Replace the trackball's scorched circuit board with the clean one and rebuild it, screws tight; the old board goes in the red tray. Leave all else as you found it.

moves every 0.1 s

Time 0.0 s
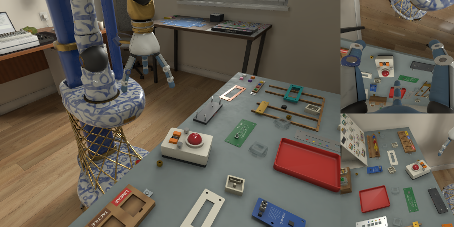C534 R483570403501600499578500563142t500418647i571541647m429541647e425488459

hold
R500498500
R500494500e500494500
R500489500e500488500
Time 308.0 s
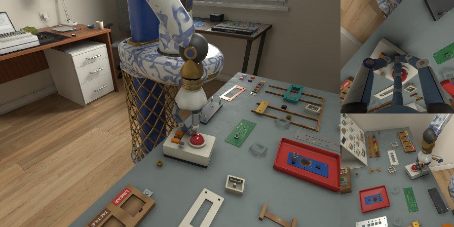C534 R515602381500600500596500472011t500485647i512507647m491507646e472474404

R500500502500563501500m514489490
R500500502500563501500e514492499
R500500501500562500500
R500500501500562500500t500514493i485488490
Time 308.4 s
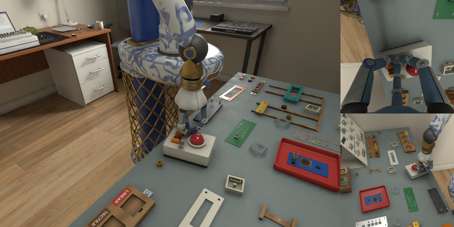C534 R515602381500600499526499404012t500485647i511508647m489506646e477471404

R501500501500562501500e518491499
R501500501500562501500
R501500501500562500500
R501500501500562500500e520492500
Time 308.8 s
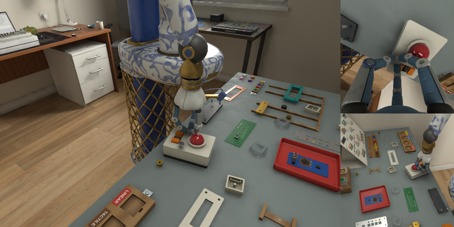C534 R515602381500600500450500413012t500485646i513505647m489507646e486467404

R501500500500562500500i482494490m515488489
R500501500501562501500
R500500500501562501500e520495500
R500500500500561501500e525494501
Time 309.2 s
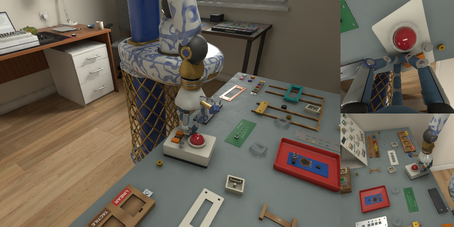C534 R515602382500600500400500497012t500485646i513506647m489506646e495464404

R499500500500544501500
R499500499500520501500
R499499499500504500500
hold
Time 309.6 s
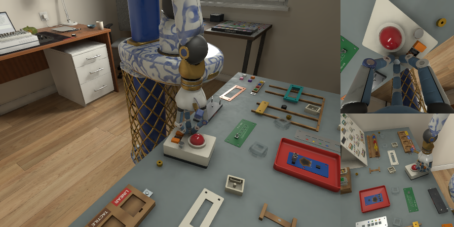C534 R515602382500600500407500536012t500485647i512506646m488506646e500463404

hold
Rt500512494i486492492m515491491
Rt500506498i493496497m507496497
Rt500499500i501500500m499500500
Ri501501500
R500500500t500499499i501501499m499501499
Rt500499499i502501499m499501499
Rt500498500i503501500m498502500
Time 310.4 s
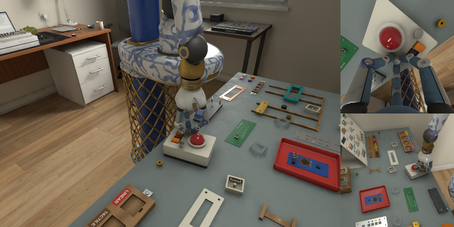C534 R515602381500600500407500536017t500482646i514508646m485507646e500463404

Rt500498500
R500500500500499500500t500499500i502501500
R500499500500482500500i501501500m499501500e503499501
R500497500500458500500i501501500m500501500
